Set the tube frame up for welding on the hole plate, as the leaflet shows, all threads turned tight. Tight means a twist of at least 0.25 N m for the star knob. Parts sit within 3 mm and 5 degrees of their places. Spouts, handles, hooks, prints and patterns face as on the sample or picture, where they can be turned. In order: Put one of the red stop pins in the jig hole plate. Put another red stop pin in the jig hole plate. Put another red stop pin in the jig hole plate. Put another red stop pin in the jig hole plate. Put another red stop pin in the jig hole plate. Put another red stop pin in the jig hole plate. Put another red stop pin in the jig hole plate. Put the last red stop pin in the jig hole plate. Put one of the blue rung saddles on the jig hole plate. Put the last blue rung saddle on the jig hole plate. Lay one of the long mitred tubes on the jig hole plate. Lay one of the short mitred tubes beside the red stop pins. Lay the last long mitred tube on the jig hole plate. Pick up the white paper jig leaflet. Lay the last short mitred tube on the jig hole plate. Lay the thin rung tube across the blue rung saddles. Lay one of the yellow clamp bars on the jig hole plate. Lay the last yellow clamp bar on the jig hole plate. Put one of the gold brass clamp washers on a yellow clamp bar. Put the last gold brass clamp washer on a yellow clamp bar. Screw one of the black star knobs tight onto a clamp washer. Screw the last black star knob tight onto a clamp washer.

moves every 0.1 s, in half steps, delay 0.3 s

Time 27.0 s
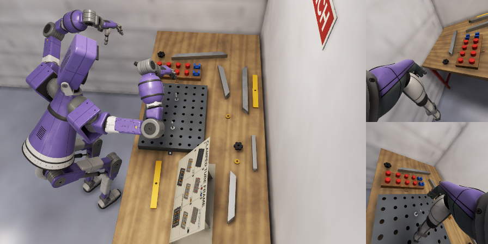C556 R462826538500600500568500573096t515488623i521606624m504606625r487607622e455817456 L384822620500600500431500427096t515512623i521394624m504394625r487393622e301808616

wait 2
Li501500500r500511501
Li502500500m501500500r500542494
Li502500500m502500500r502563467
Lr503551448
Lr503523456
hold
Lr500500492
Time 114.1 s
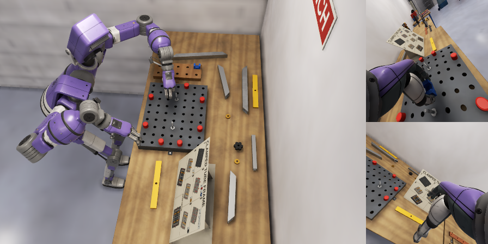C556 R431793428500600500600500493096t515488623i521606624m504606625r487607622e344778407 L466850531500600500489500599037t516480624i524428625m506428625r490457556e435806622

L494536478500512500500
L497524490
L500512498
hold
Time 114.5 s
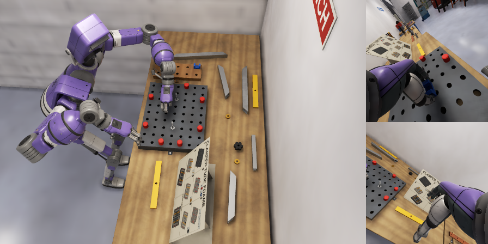C556 R431793428500600500600500493096t515488623i521606624m504606625r487607622e344777407 L463861521500600501507499600037t515480624i524428625m506428625r490457556e439811612

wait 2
L498500500
L498502502
L498506502
L500510500
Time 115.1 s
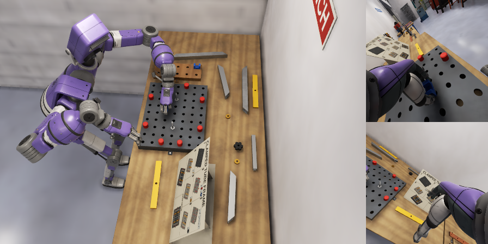C556 R431793428500600500600500493096t515488623i521606624m504606625r487607622e344777407 L463862520500600501507499600037t515480624i524428625m506428625r490457556e439812612

L500512500
L500510500
L500510500
L500512500
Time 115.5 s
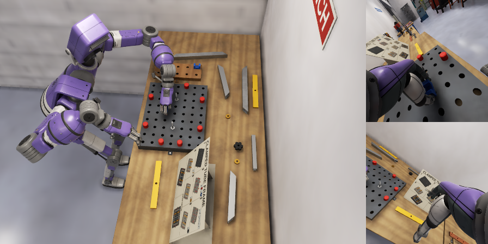C556 R431793428500600500600500493096t515488623i521606624m504606625r487607622e344777407 L463864520500600501507499600037t515480624i524428625m506428625r490457556e439813612

L500514500
L500512500
L500510500
L500510500
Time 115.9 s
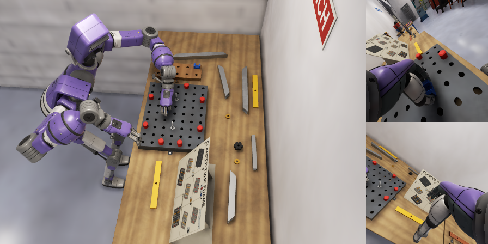C556 R431793428500600500600500493096t515488623i521606624m504606625r487607622e344777407 L463867520500600501507499600037t515480624i524428625m506428625r490457556e439814612

L500510500
hold
hold
Lt501486498i499507499m500507498
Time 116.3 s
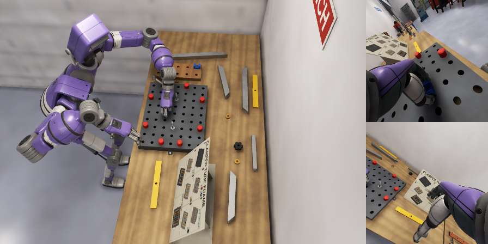C556 R431793428500600500600500493096t515488623i521606624m504606625r487607622e344777407 L463869520500600501507499600037t515480624i524428625m506428625r490457556e438816611

L500498500t500495500i500502500m500502500
L500492500t500501500i500499500m500499500
L500484502t500501500
L500468502500498498500t500501500i500498500m500498500
L503454508500496498500t500502500i500498500m500498500
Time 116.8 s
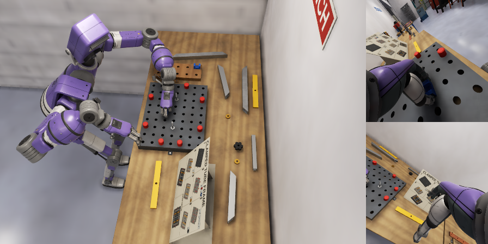C556 R431793428500600500600500493096t515488623i521606624m504606625r487607622e344777407 L463869520500600501507499600039t514482624i524428626m506427626r490457556e438816611

L512444523500488500500t500505500i500494500m500493500r500501502e496466524
L521440543500480502500t500510500i500489500m500489500r500501505e487462539
L533442562498470500500t500508500r500501505e478464550
L535450574500464500500r500501506
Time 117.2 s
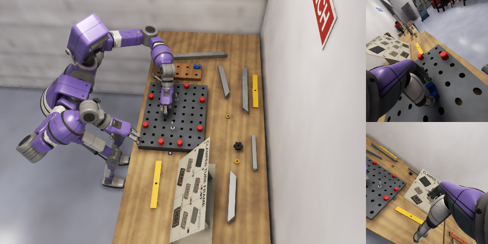C556 R431793428500600500600500493096t515488623i521606624m504606625r487607622e344777407 L464859524500600501501499600048t514485624i524423625m506422626r490458557e438811614

L538460577500462500500t501501500r500501505
L540464579500460500500r500501504
L540472579500462500500
L538476579500462500500
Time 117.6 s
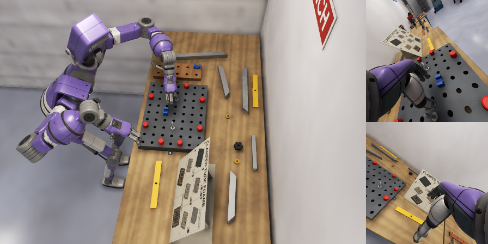C556 R431793428500600500600500493096t515488623i521606624m504606625r487607622e344778407 L472849538500600500476500597062t515492624i524415625m506415626r490459564e432805625

L538490577500462500500r500500501
L538504575500464500500e466488533
L540514577500462500500
L538516577502462500500
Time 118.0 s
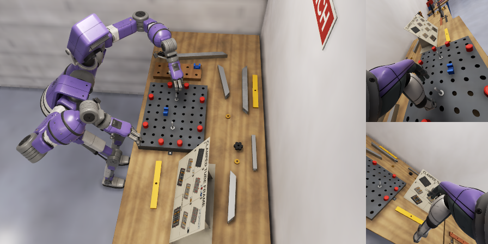C556 R431793428500600500600500493096t515488623i521606624m504606625r487607622e344778407 L480845555500600500451500587062t515492624i524415625m506415626r490460566e424802634

L538520581502460500500
L540518581500462500500
L540518581500460500500
L540518581500460500500
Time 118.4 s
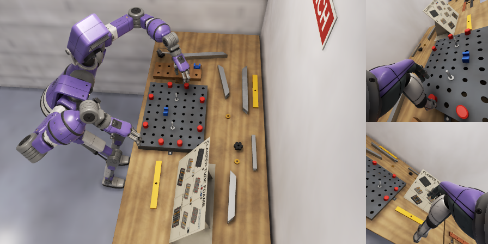C556 R431793428500600500600500493096t515488623i521606624m504606625r487607622e344778407 L487849571500600500429500570062t515492624i524415625m506415626r490460566e418801639

L540516581502460498500
L540518581502462498500e490494507
L538520579500462500500
L540524579500460500500
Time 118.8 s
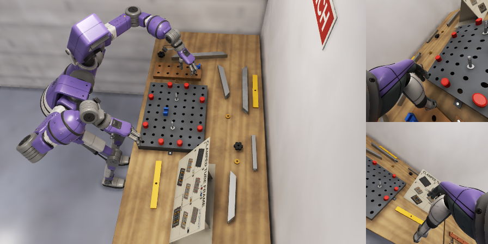C556 R431793428500600500600500493096t515488623i521606624m504606625r487607622e344778407 L495852586500600500414500551062t515492624i524415625m506415626r490460566e414802642

L538530577502462500500
L535534572502466498500
L528538560502470498500
L521538545500478500500
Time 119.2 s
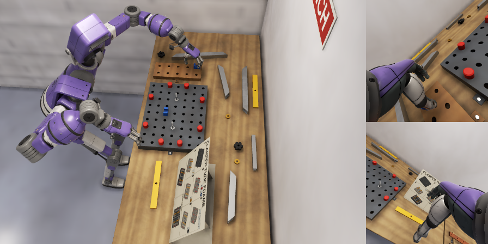C556 R431793428500600500600500493096t515488623i521606624m504606625r487607622e344777407 L504857604500600500403500522062t515492624i524415625m506415626r490460566e413802642

L514532527500486500500
L507522514
hold
hold
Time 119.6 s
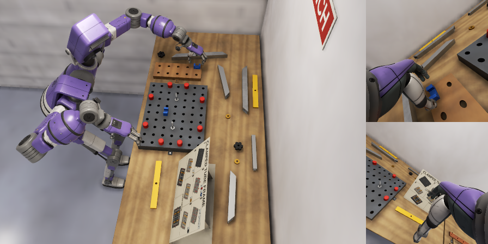C556 R431793428500600500600500493096t515488623i521606624m504606625r487607622e344777407 L508864612500600500400500509062t515492624i524415625m506415626r490460566e414804641

hold
hold
L502508500500498500500t500497500i500503500m500503500
L502518498500496500500t500495500i500505500m500505500
L500528498m500505500
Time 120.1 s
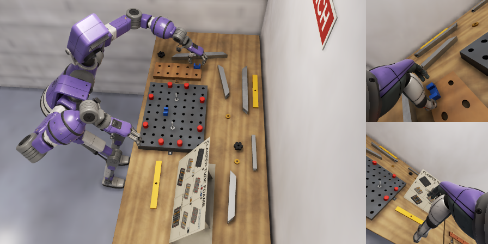C556 R431793428500600500600500493096t515488623i521606624m504606625r487607622e344777407 L508865612500600500400500509062t515492624i524415625m506415626r490460566e414805641

L500530500t500496500i500505500m500505500
L500526500t500496500i500505500m500505500
L500518500t500496500i500505500m500506500
L498510500t500496500i500505500m500506500
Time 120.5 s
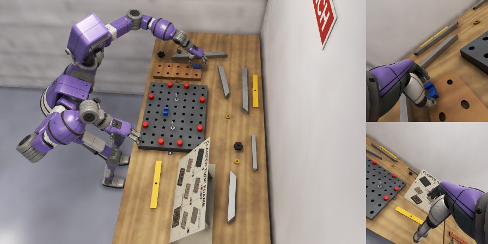C556 R431793428500600500600500493096t515488623i521606624m504606625r487607622e344777407 L508870612500600500400500507051t515487624i524420625m506420626r490460566e415807640

Lt500496500i500505500m500506500
L500500500t500496500i500505500m500503500
Lt500496500i500501500m500500499
Lt500497500i500502500m500503499
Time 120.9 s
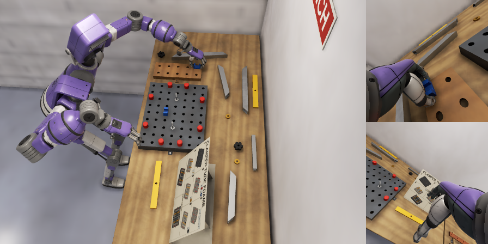C556 R431793428500600500600500493096t515488623i521606624m504606625r487607622e344777407 L508872612500600500400500507040t515482625i524427626m506427626r490460566e415808640

Lt500491498i499505499m500506498r500500498
Lt501485497i499509498m500510498r500500497
Lt501483496i499510498m500510497
L500492500t501483496i499510498m500511497r500500497
L500482500r500500497
L500464500
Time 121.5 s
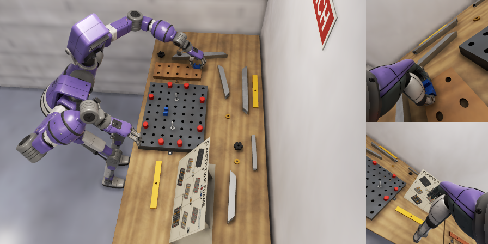C556 R431793428500600500600500493096t515488623i521606624m504606625r487607622e344777407 L508873612500600500400500507037t515480624i524428625m506428625r490460564e415808640

L500450498m499510497r500500497
L501442482500508500500e500476504
L503444462500518500500
L503452436500530500500r500499497
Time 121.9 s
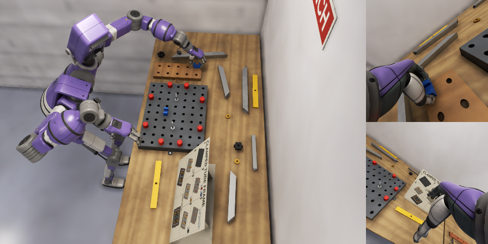C556 R431793428500600500600500493096t515488623i521606624m504606625r487607622e344777407 L508867612500600500400500507037t515480624i524429625m507428625r490459560e414806641

L504458412500540500500
L502466390500550500500
L499472378500556500500r500499499
L493480372498560502500e545498461
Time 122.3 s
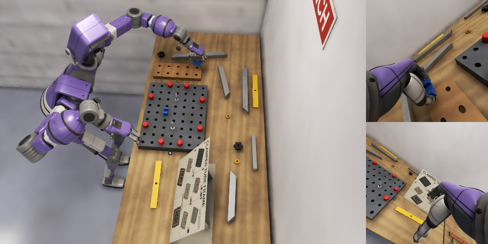C556 R431793428500600500600500493096t515488623i521606624m504606625r487607622e344777407 L508857600500600500403500526037t515480624i524429625m506429625r490459557e418803639

L487484371498560502500
L481490375500560500500
L475496371500562500500
L469498374500562500500
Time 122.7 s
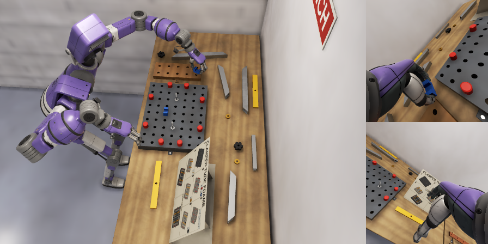C556 R431793428500600500600500493096t515488623i521606624m504606625r487607622e344777407 L507852575500600500421500562037t515480624i524429625m506428625r490458556e427803631

L465500374498560500500e546508437
L459502377498560500500e543506433
L455504379500560500500e539510427
L454514391500556500500e533516425
